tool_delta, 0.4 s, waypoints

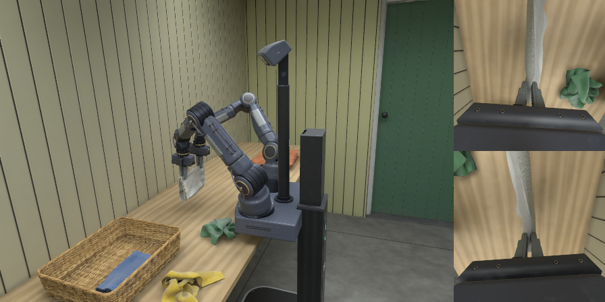R -184 587 1760, -6 100 3, -92 -7 38, 7. L -254 586 1591, -7 100 3, 92 7 -38, 9. Base. Camera 1612, -1 28 96, 100 5 0

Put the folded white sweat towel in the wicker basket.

R635587463489500500497 L365412463511499501497 B500500500
